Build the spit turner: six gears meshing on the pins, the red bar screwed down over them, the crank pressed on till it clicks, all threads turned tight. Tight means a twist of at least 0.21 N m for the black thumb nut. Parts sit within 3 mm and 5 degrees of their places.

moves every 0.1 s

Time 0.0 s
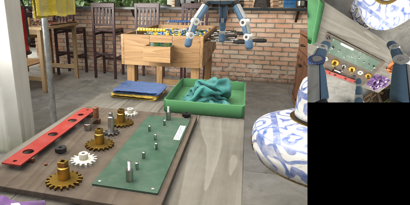C517 R542526454501600500474500403142t500418647i571541647m429541647e621448441

hold
R500497500
R500490500e500491500
R500482500e500482500
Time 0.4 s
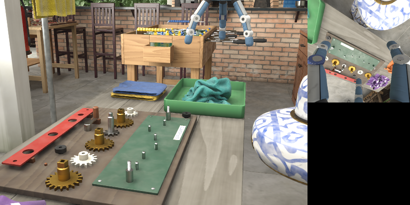C517 R542523454500600500474500403142t500418647i571541647m429541647e621447441

R500476500e500477500
R500473500e501478500
R500476500e500479500
R500480500e500479500
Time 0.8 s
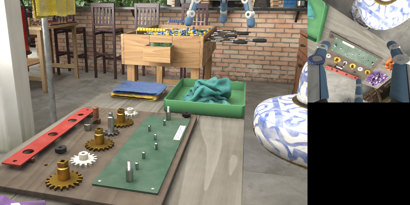C517 R542513454500600500474500403142t500418647i571541647m429541647e621438441

R500483500e499479500
R500487500e499481500
hold
hold
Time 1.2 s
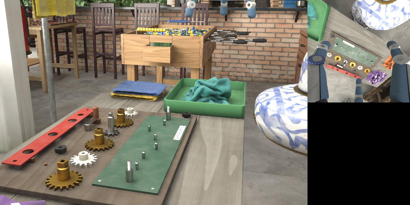C517 R542509454501600500474500403142t500418647i571541647m429541647e621430441

hold
hold
hold
B502501500
B509507500
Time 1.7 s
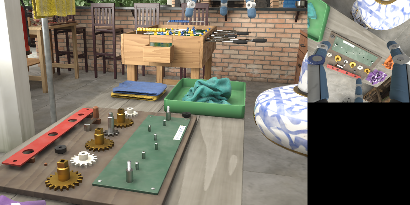C517 R542509454500600500474500403142t500418647i571541647m429541647e620431440

B519516500
B530524500
B536529501
B538530501
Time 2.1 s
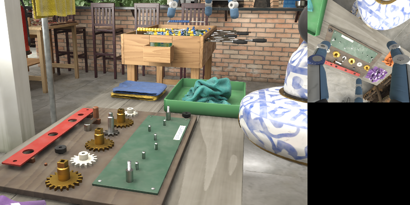C517 R529509448500600500474500403142t500418647i571541647m429541647e607431435

B535529500
B528523500
B518515500
hold
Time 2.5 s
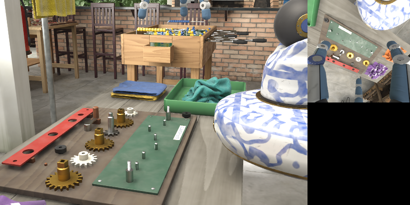C517 R514509441501600500474500403142t500418647i571541647m429541647e593431428

hold
hold
hold
hold
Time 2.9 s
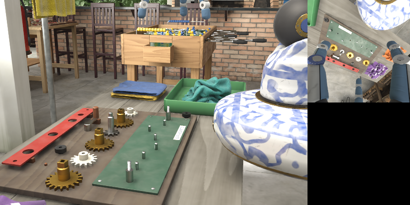C517 R514509441500600500474500403142t500418647i571541647m429541647e593431428

hold
R498499507t500501500i499500500m501500500
R493498515t500507500i494497500m506497500
R487498528500501500500t500512500i490494500m510494500
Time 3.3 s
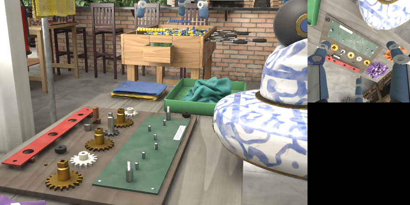C517 R513508444500600500474500403142t500420647i569540647m431540647e591430429

R483499539500503500500t500511500i491494500m509494500
R479499547501504500500t500509499i491495499m509495499
R478500550501505500500t500506500i491495500m509495500
R477503552501507500500t500505500i490495500m510495500
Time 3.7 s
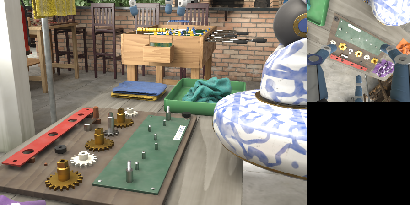C517 R504508462501600499470500405115t500434647i556533647m444533647e578430432

R477506552501509500500t500505500i490494500m510494500
R477511551501509500500t500507500i490494500m510494500
R478516549501509501500t500508500i490494500m510494500
R479523547501510501500t500508500i490494500m510494500
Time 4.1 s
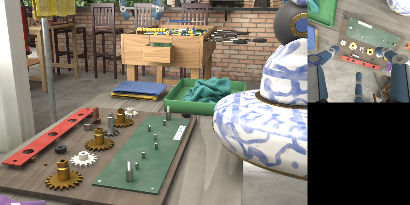C517 R494512484501600499458500409092t500441647i545526647m455526647e560433440

R481529544501511500500t500508500i490494500m510494500
R482535539501511500500t500508500i490494500m510494500
R484540535502511501500t500508500i489494500m511494500
R487545529502510501500t500511500i489494500m511494500
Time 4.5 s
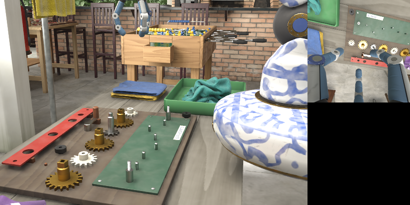C517 R486527501502600499444500417067t500451647i533519647m467519647e544441449

R489549525501509501500t500512500i495497500m505497500
R490551520501508501500t500512500i495497500m505497500
R492554517501507501500t500512500
R494554512501506500500t500504499i493496498m507496498
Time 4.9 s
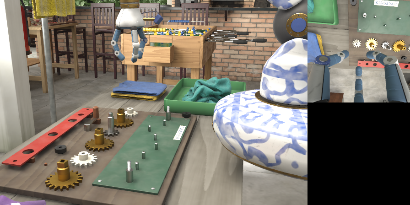C517 R482549510501600500435501424046t500466647i526515647m474515647e533450458

R496555509500505500500t500516495i478487490m522487490
R497553506t500504500i501500500m500499500
R498550504501501501500t500509498i493496497m507496497
R499542502t500496502i511506504m489507504e485520508
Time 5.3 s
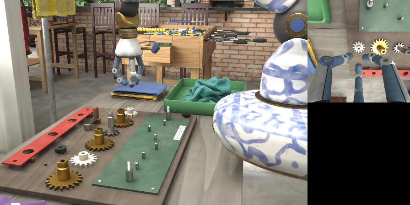C517 R480571513502600500431501428026t500475645i517510644m483509644e525461465

R500532500e488516505
R500522500
R500513500t500498501
R500505500
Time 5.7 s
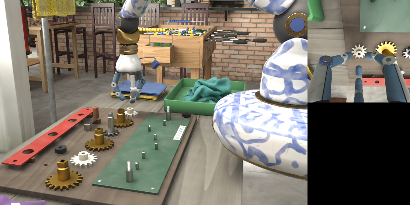C517 R480582513501600500431501428039t500472646i523513646m477514646e521467467

R500502500
hold
hold
hold
R500502499
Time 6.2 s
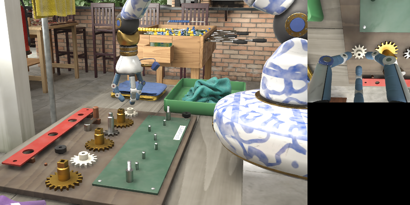C517 R480582513501600500431501428039t500472647i524513646m476514646e521467467

R500506499499501500500
R500512500
R500515500499500501500
R500516499499500501500
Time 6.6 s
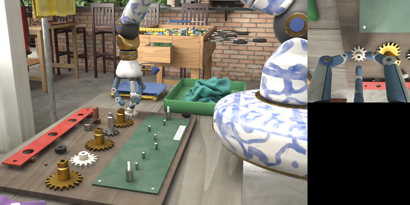C517 R480587513501600499430500428039t500472647i524513646m476514646e520469468

R500513500
R500509501
R500505500
R500502500
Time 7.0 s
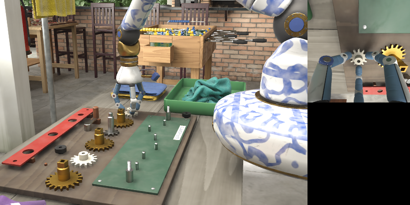C517 R480591513500600499430499428039t500472647i524513646m476514646e519472470

hold
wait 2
Rt500505500i497498501m503498501
hold
Rt500505500i496498500m504498500
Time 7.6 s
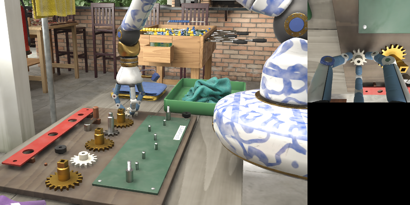C517 R480591513500600499430499428035t500475647i522512647m478513647e519472470

Rt500505500i495497500m505497500
Rt500505500i495497500m505497500
Rt500505500i495498500m504497500
Rt500505500i495497500m505497500
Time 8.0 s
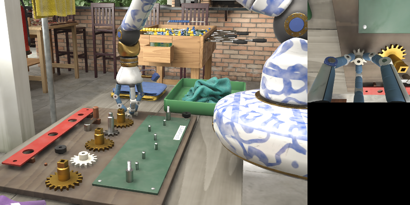C517 R480591513500600499430499428023t500481647i517510647m483510647e519472470

Rt500505500i495497500m505497500
Rt500505500i495497500m505497500
Rt500503499i496498498m504497498
Rt500508496i490494494m511494494
Rt500512493i484491490m516490490
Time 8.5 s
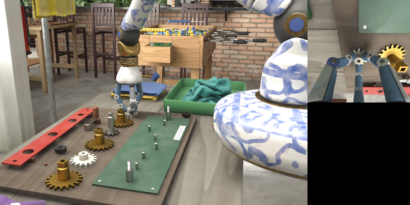C517 R480591513500600499430499428017t500484647i514508647m485509647e519472470

R500497500t500513492i483490489m517490489
R500491500t500513493
R501482495i484491490
R504474487t500509496i489494494m511494494
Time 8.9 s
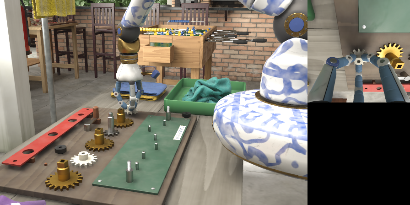C517 R480588512500600499430499428015t500484646i513508646m486508646e520469469

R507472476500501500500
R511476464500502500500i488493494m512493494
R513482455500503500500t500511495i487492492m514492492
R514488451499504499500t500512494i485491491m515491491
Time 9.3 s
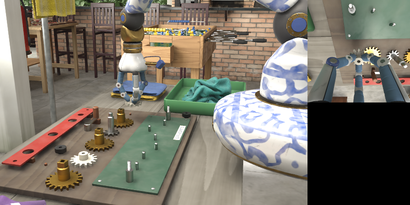C517 R484577498499600500429499430016t500484646i513508646m486508647e526457459

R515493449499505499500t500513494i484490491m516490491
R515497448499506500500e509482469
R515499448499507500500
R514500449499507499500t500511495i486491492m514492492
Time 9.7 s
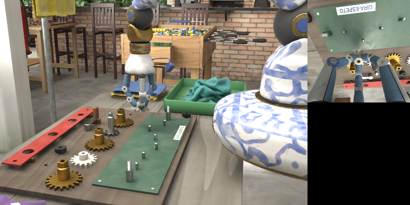C517 R491576477499600499423499436016t500484646i513508646m486508646e530448446

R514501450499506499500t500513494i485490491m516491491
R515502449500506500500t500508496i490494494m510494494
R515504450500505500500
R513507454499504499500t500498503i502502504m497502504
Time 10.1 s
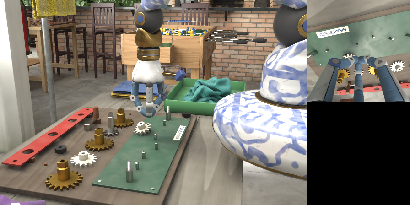C517 R498576455500600500418499443000t500492643i506503643m494503642e535444435

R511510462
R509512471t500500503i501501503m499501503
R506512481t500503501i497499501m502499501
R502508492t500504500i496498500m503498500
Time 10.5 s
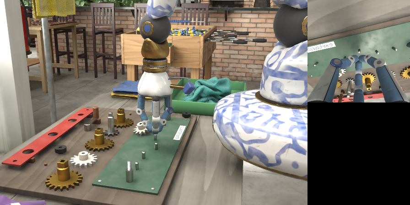C517 R502581442501600499417500445002t500491647i507504647m492504646e533444430

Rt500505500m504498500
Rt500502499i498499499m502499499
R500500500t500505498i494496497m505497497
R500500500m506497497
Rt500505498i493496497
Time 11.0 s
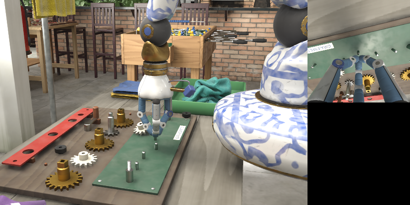C517 R502582442501600499417500445000t500493647i506504648m493504647e532445430

hold
hold
R498498505i494496496
R494496513501499498500t500500498i498498497m501499498
R487496525503495493500t500490500i508504499m492505500
